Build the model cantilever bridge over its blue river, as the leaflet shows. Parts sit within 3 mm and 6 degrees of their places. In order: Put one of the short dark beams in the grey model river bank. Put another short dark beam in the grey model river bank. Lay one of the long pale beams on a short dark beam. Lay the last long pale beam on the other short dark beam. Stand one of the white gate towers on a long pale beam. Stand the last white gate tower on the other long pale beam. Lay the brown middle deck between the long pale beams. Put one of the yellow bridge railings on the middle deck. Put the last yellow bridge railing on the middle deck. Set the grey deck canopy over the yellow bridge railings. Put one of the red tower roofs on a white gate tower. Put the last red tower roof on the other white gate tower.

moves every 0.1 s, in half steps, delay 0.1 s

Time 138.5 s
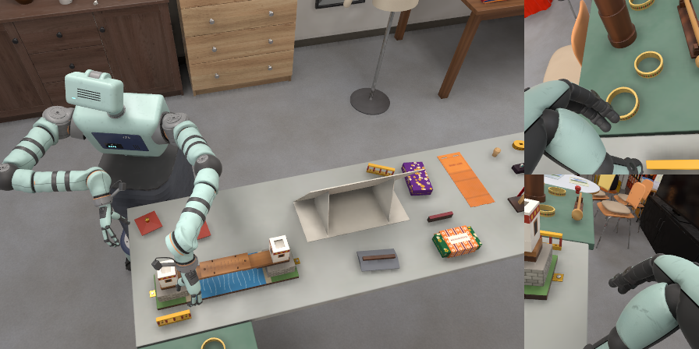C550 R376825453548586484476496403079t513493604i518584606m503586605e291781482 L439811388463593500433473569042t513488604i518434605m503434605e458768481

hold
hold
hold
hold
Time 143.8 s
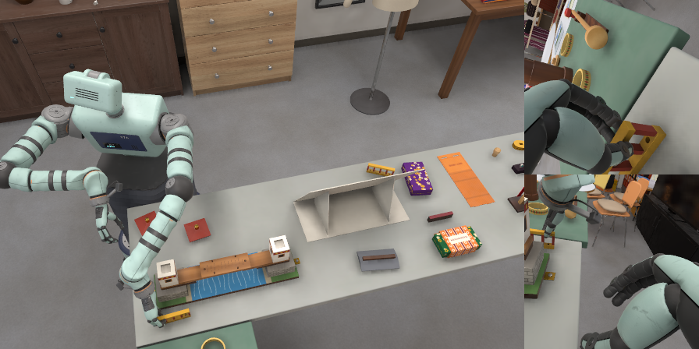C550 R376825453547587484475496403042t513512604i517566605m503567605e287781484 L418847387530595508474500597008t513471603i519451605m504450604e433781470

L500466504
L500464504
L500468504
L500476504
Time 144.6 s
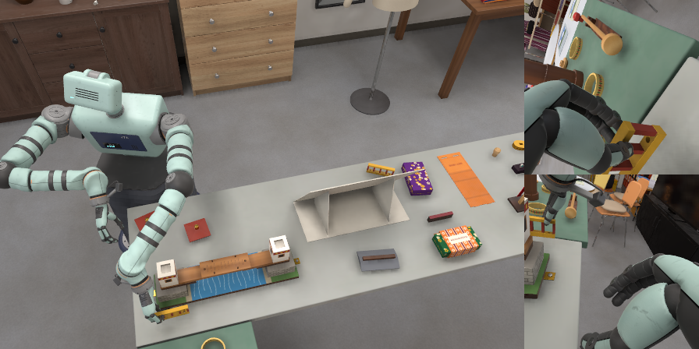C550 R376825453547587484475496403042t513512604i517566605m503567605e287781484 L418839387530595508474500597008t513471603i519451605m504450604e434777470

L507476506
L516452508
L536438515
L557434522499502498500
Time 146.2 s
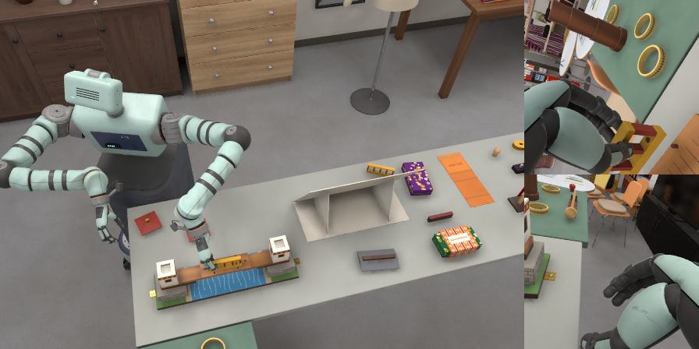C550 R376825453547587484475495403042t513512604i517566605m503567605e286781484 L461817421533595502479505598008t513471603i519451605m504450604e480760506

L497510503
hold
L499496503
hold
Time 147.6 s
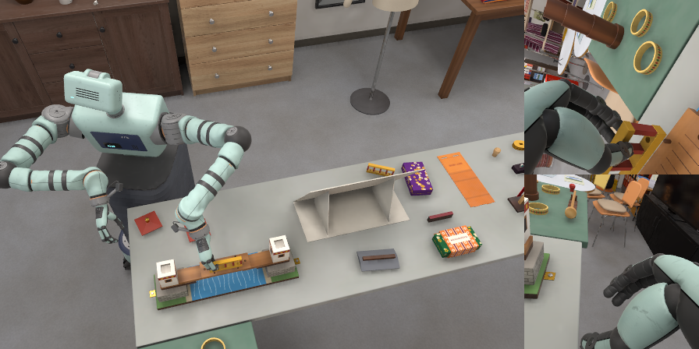C550 R376825453547587484475496403042t513512604i517566605m503567605e286781484 L461819420533594503479504598008t513471603i519451605m504450604e480761505

L499506503
L497506503
L497504503
L499506503
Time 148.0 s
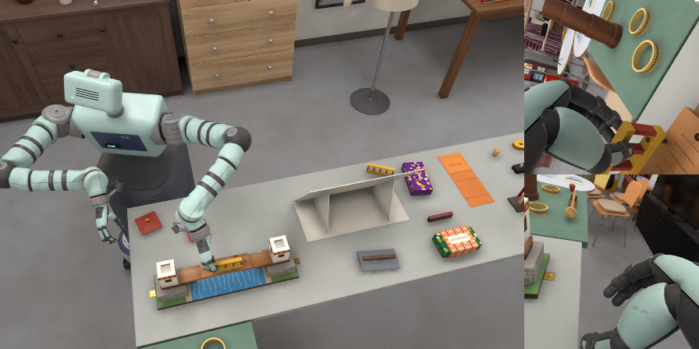C550 R376825453547587484475496403042t513512604i517566605m503567605e286781484 L461821420533594503479505598008t513471603i519451605m504450604e480761505

L499508503
L499508503
L499506503
L497504503
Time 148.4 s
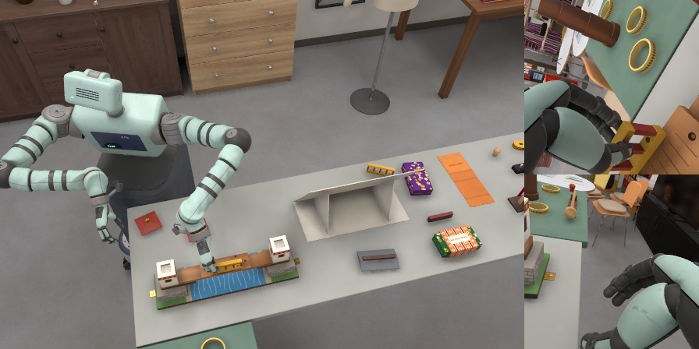C550 R376825453547587484475496403042t513512604i517566605m503567605e286781484 L461823420533594503479504598008t513471603i519451605m504450604e480762504

L497502503
hold
hold
R500496504 Lt501486495i499508497
R503492514497496503500 Lt500493498i499504499m500503499
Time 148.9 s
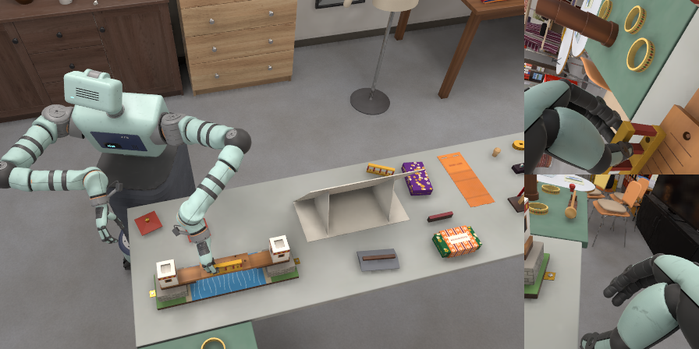C550 R376825453547587484475496403042t513512604i517566605m503567605e287781484 L461824421533594503479504598008t513471603i519451605m504450604e480762504

R508486525491490506500 Lt500501500i500499500m500499500
R512480534487486510500
R513478542485486510500 Lt500501500i500498500m500498500
R513478542487486510500 Lt500502500i500498500m500498500
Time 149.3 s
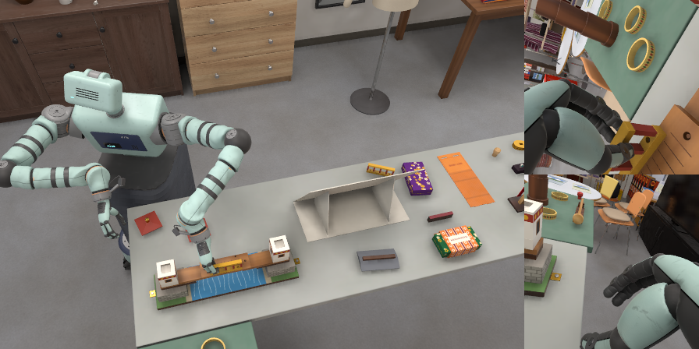C550 R377823457545588482482489402042t513512604i517566605m503567605e288778484 L461824421533594503479504598011t513473604i519450605m504449604e480762504

R513480538489486509500 Lt500503500i500497500m500497500
R511482532490488508500 Lt500510500i500490500m500491500
R507486523491492506500 L499494503t500513501i499486500m500487501
R503492514 L498482501m499489501
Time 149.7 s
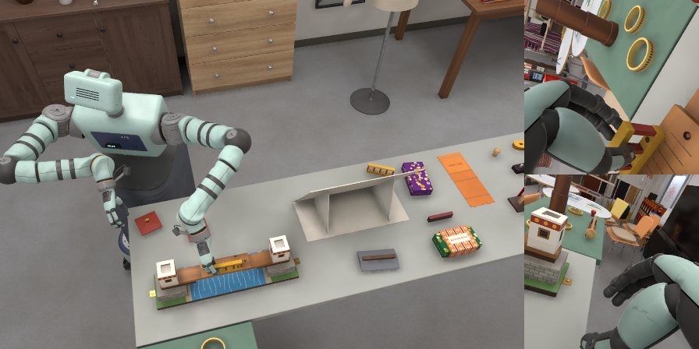C550 R380819465540589478493479403042t513512604i517566605m503567605e292774484 L461824421533594503479504598018t513476604i519446605m504445604e480762504

L497466499
L495450487497502499500i499498500m499497500
L494442470493502499500
L495446450486502497500
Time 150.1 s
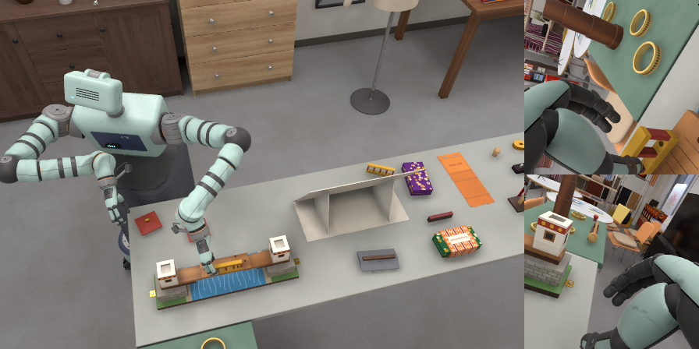C550 R381818466540589477495477403042t513512604i517566605m503567605e293774484 L461818419533594502480505598040t513487605i518434605m504435605e479761504

L493456434480502499500
L491466426476502503500
L493474425474504506500
L495482429475504508500
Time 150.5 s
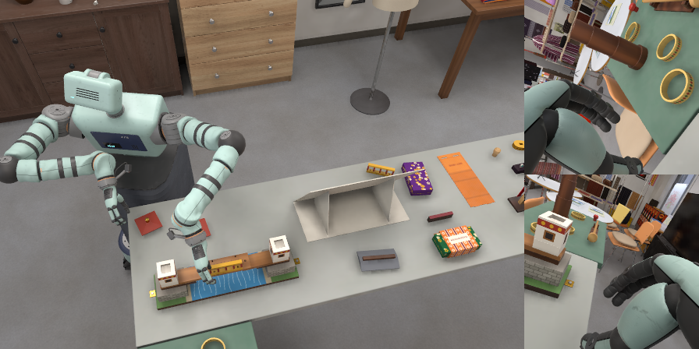C550 R381818466540589477495477403042t513512604i517566605m503567605e293774484 L460809405532594489481518597041t513487605i518434605m503434605e475760499

L496488437478502509500
L497494450483502507500
L498498464489502505500
L499498481
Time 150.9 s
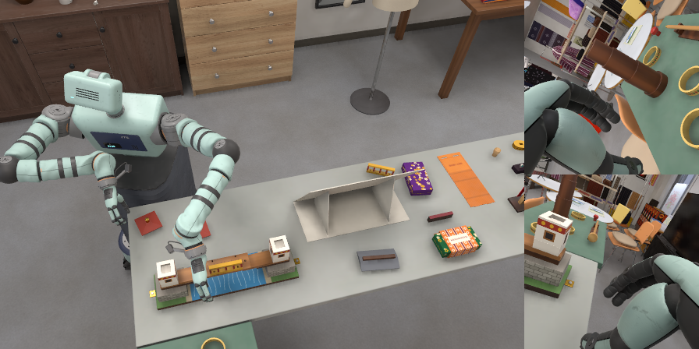C550 R381818466540589477495477403042t513512604i517566605m503567605e293773483 L459807390526593475481530593041t513487605i518434605m503434605e470763492

hold
L499496503498500501500
hold
hold
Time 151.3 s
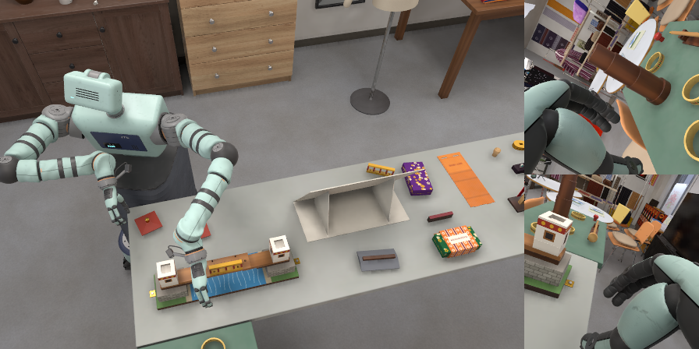C550 R381818466540589477495477403042t513512604i517566605m503567605e293773484 L459807387525593472481533593041t513487605i518434605m503434605e469764491

B499502500
B497505499
B495509498
B493513497
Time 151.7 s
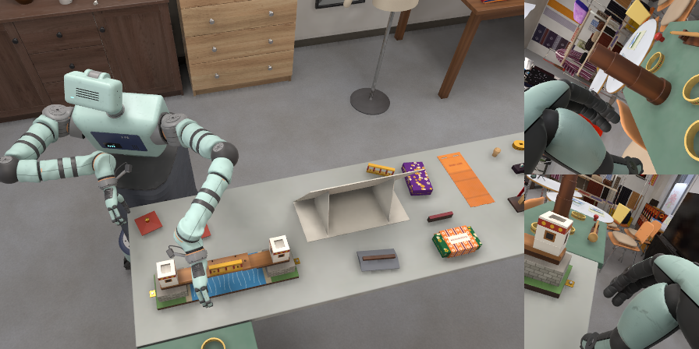C550 R381819466540589477495477403042t513512604i517566605m503567605e294773484 L459807387525593472481533593041t513487605i518434605m503434605e471764491

B491517496
B489521496
B488524496
B486527495
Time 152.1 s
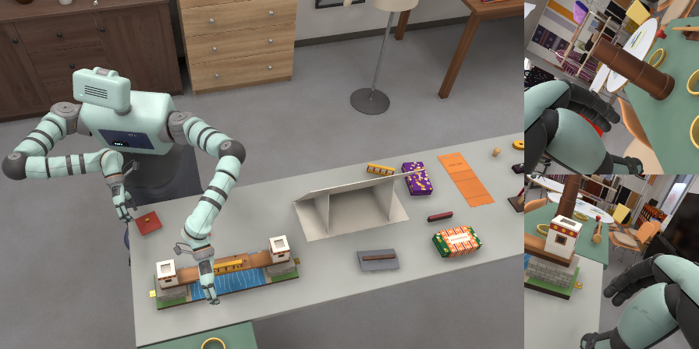C550 R388818469540589476494477403042t513512604i517566605m503567605e301773488 L465807389525593472482533593041t513487605i518434605m503434605e477764493

B484531494
B482535493
B480538492
B478540492
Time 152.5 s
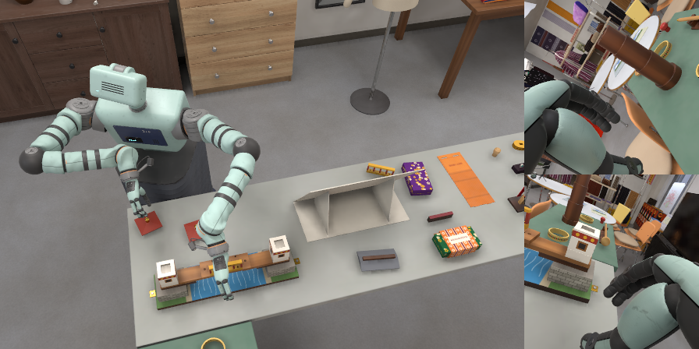C550 R400818474539589476492477403042t513512604i517566605m503567605e313773494 L476807393524593472484533593041t513487605i518434605m503434605e490764497

B477543491
R499496503 B476546491
B475549490
B473552490
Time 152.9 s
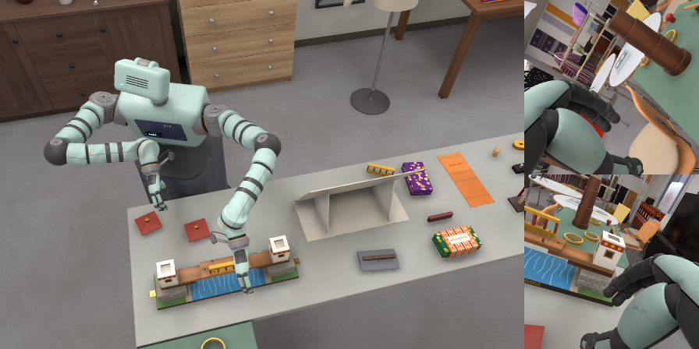C550 R420818482538589474489477403042t513512604i517566605m503567605e336773506 L493807398523593471487533594041t513487605i518434605m503434605e513764502

B472554489
B471556489
B470558489
B469560488
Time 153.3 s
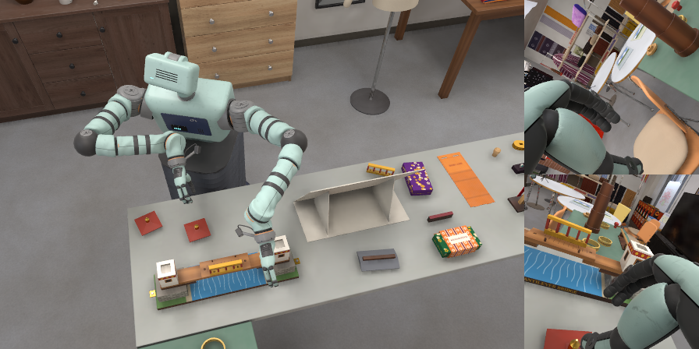C550 R439818489538589473486477404042t513512604i517566605m503567605e353773515 L510807403522593470489533594041t513487605i518434605m503434605e530764506

B468561488
B468562488
B467564487
B467565487
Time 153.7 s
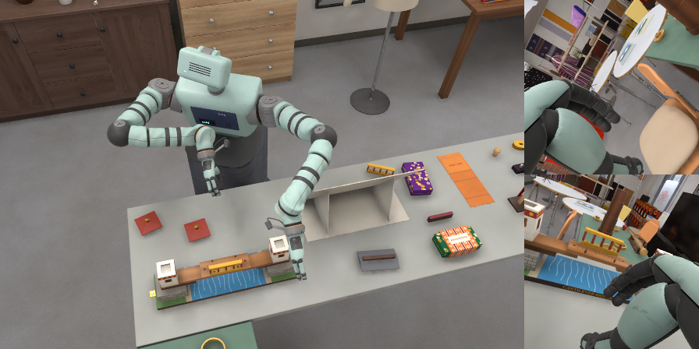C550 R465818498537589472482477404042t513512604i517566605m503567605e380773526 L532807409521593469493533594041t513487605i518434605m503434605e556764511

B466565487
B466565487
B466566487
B466566487
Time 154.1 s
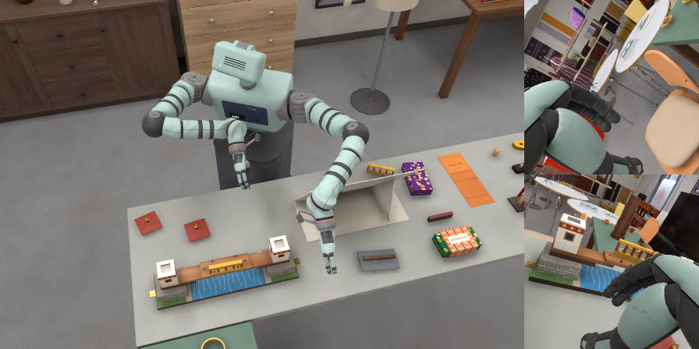C550 R492818505535589470479477405042t513512604i517566605m503567605e408773537 L555807414520593469497533594041t513487605i518434605m503434605e583765515

B466566487
B466566487
B467565487
B467564487
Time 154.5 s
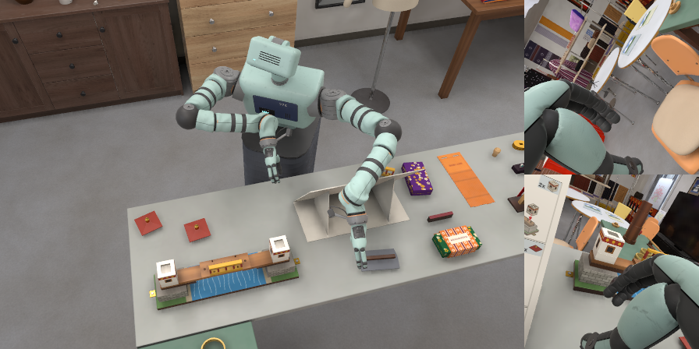C550 R523818513534589469474477406042t513512604i517566605m503567605e444773549 L583807418518593468501533594041t513487605i518434605m503434605e618765518

L497496503 B467562488
B468561488
B469560488
B470558488
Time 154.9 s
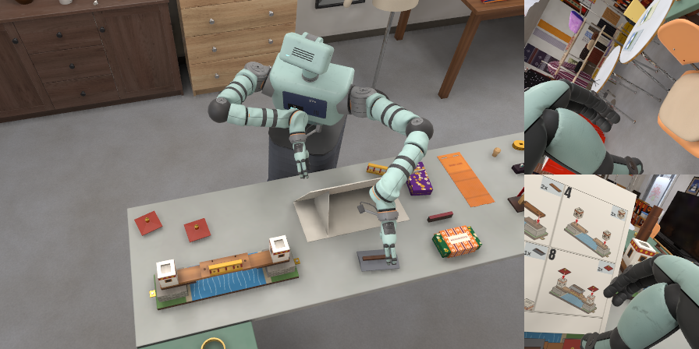C550 R546818517533589468471477407042t513512604i517566605m503567605e465774556 L603807421517593467504533594041t513487605i518434605m503434605e638764519

B471556489
B472554490
B473552490
B474550490
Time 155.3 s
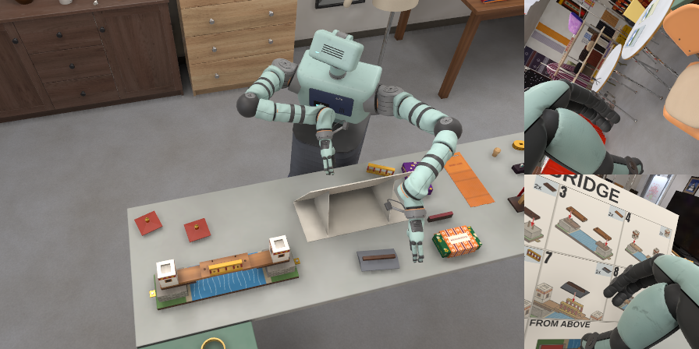C550 R571818521532589467468477408042t513512604i517566605m503567605e491774562 L624807423516593467507533594041t513487605i518434605m503434605e663764520

B476547490
B477544491
B478541492
B480538493
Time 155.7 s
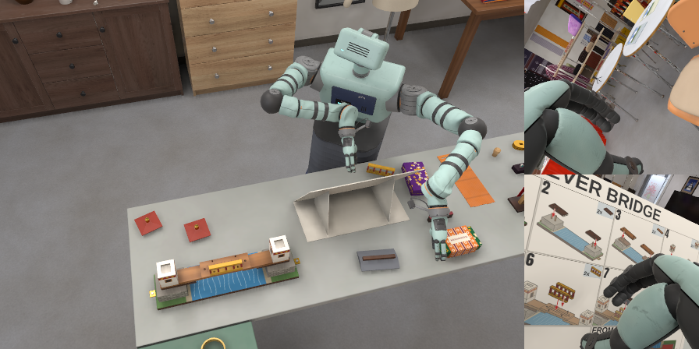C550 R591818524531589466465477409042t513512604i517566605m503567605e512774567 L641807424515593466510533594041t513487605i518434605m503434605e683764520

B482535493
B484531493
B485528494
B487525495
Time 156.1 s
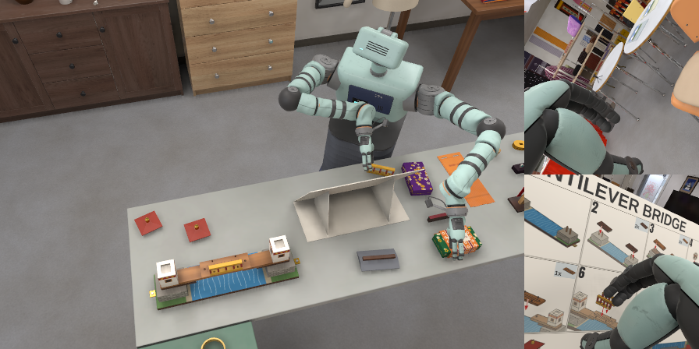C550 R606818525530589465463477410042t513512604i517566605m503567605e529774571 L654807425514593466512533594041t513487605i518434605m503434605e698764519

B489521496
B491517497
B493513497
B495510498
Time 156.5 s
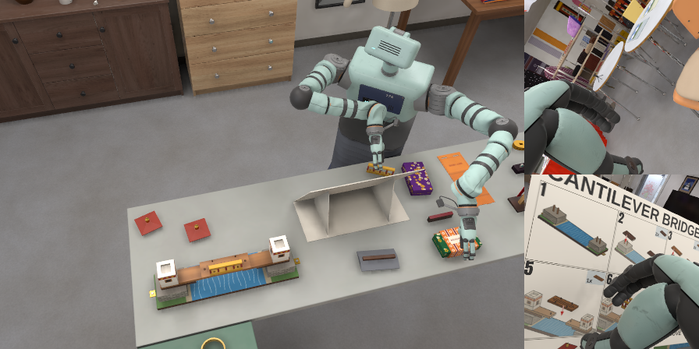C550 R616818526529589465462477410042t513512604i517566605m503567605e539774572 L662807425514593466514533594041t513487605i518434605m503434605e707764519

B497506499
hold
hold
hold
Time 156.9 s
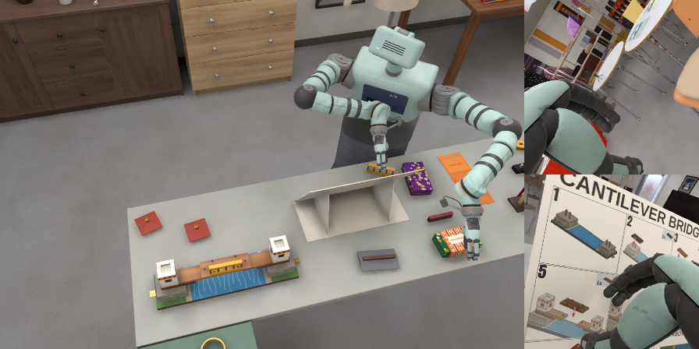C550 R619818526529589465462477411042t513512604i517566605m503567605e542774573 L665807425514593465514533593041t513487605i518434605m503434605e710764519

R506506521506498500500
R517518541513494501500
R523528556520490502500
R524534564522490502500
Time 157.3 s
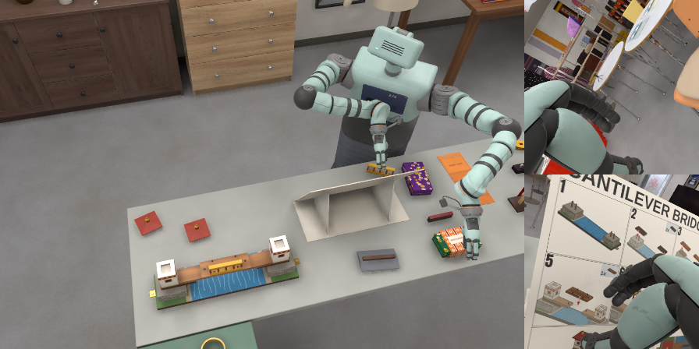C550 R621822532530591472465483408042t513512604i517566605m503567605e543773572 L664807425514593465514533593041t513487605i518434605m503434605e710764519

R521542567522490502500
R517550562520490502500
R511554543516494502500
R506552526509498501500
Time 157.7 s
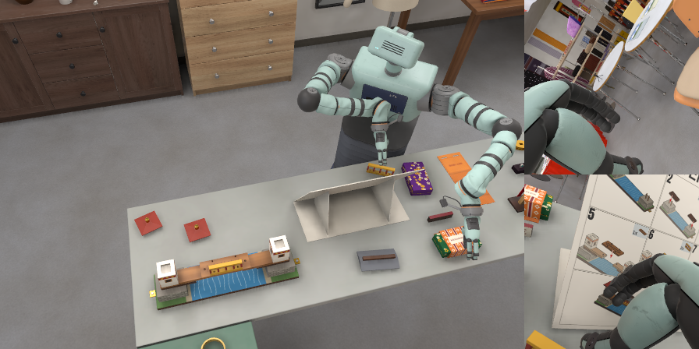C550 R625831544530595487471496404042t513512604i517566605m503567605e546776570 L664807425514593465514533593041t513487605i518434605m503434605e710764519

R503538512
R500522506
R499508503
hold
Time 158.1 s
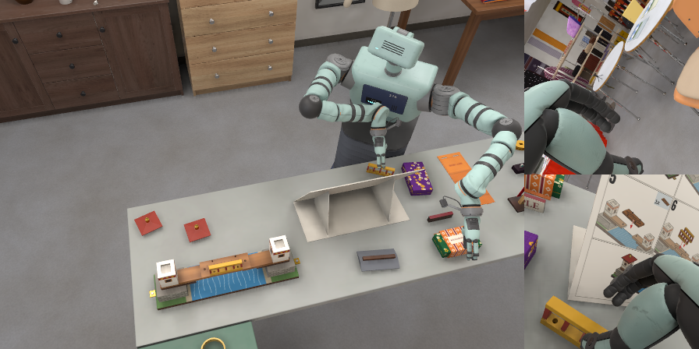C550 R626840547530595491472500404042t513512604i517566605m503567605e547782568 L664807425514593465514533593041t513487605i518434605m503434605e710764519

hold
hold
R499510503t500506500i500495500m500494500
R500524504t500512500i500489500m500489500
R502526504t500512500i500488500m500488500
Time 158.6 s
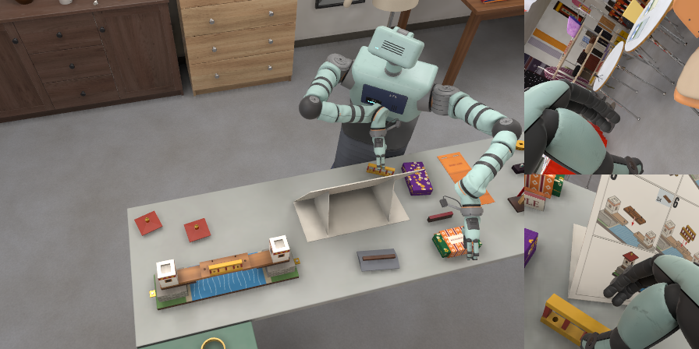C550 R625842547530595491472500404037t513514604i517564605m503564605e547785568 L664807425514593465514533593041t513487605i518434605m503434605e710764519

R501522502t500511500i500488500m500488500
R499514503t500503500i500495500m500494500
R499506503500500500500t500503500i500496500m500496500
Ri500499500
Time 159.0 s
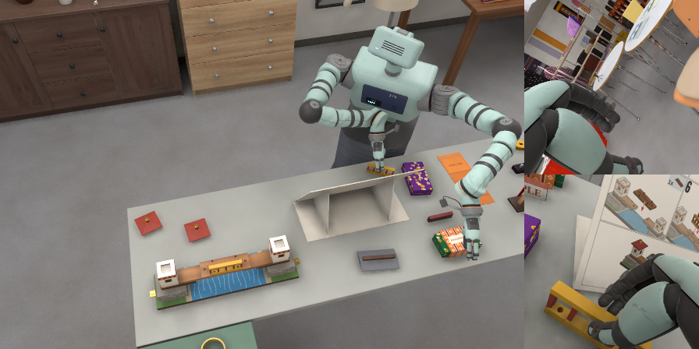C550 R626847547530595491472500404014t513525605i517552605m503552606e548788568 L664807425514593465514533593041t513487605i518434605m503434605e710764519

Rt500504499i500496499m500498499
Rt500502500i500499500m500499500
Rt500503499i500497499m500498499
Rt501509497i500494498m500496498
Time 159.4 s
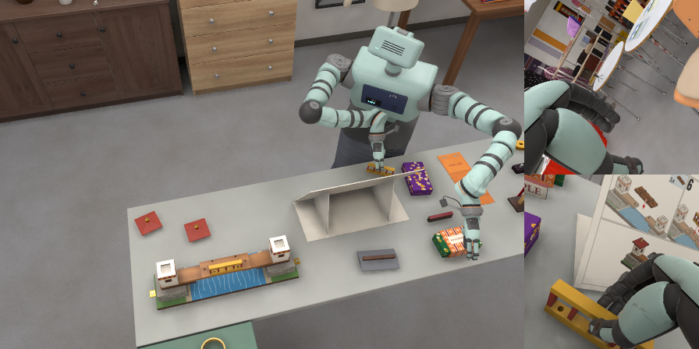C550 R626847547530595491472500404012t513526604i518550605m503551605e548788568 L664807425514593465514533593041t513487605i518434605m503434605e710764519

Rt501515495i500490497m500495498
Rt499505500i500495499m500495499
Rt501514495i500492497m501492496
Rt502517493
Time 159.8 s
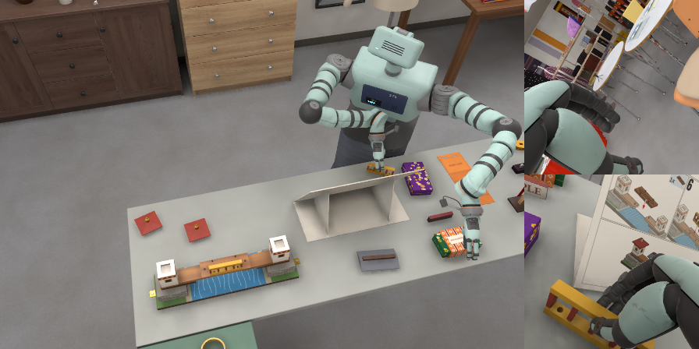C550 R626847547530595491472500404009t512527605i518549605m503549605e548788568 L664807425514593465514533593041t513487605i518434605m503434605e710764519

Rm500494496
hold
Ri499492497
Rt501515494i499491497m501493497
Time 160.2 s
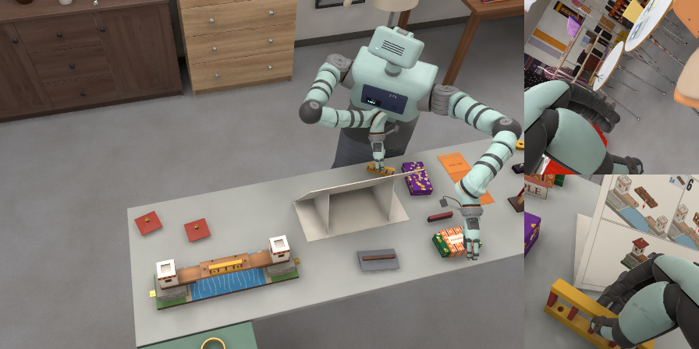C550 R626847547530595491472500404008t513529603i519550605m503549604e548788568 L664807425514593465514533593041t513487605i518434605m503434605e710764519

hold
hold
hold
R499480503
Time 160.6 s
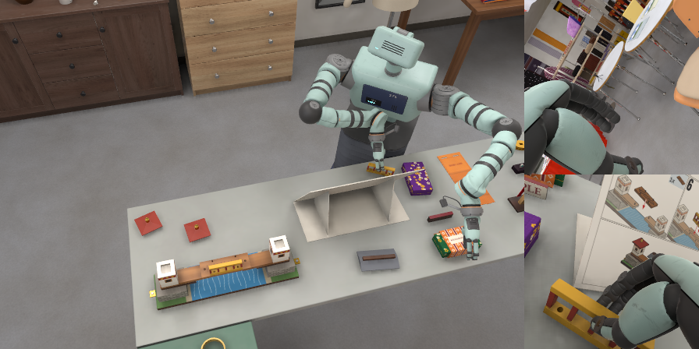C550 R626847547530595491472500404008t513529603i519549605m504549605e548788568 L664807425514593465514533593041t513487605i518434605m503434605e710764519

R499460503
R497434499
R495412493499496498500
R492404486497494497500
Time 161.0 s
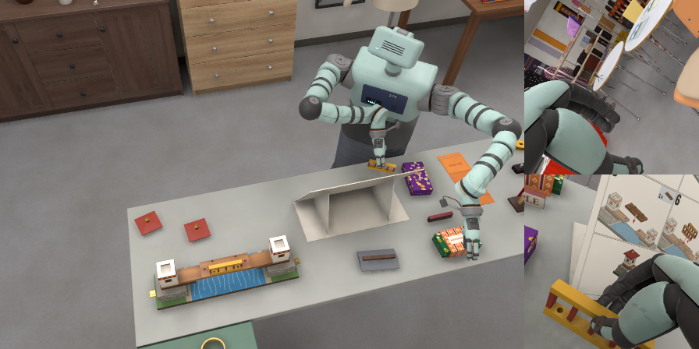C550 R625839547530595491472500404008t513529603i519549605m504549605e547781569 L664807425514593465514533593041t513487605i518434605m503434605e710764519

R487402479497494497500
R482406471496492495500
R477408464494490496500
R471412460494492496500
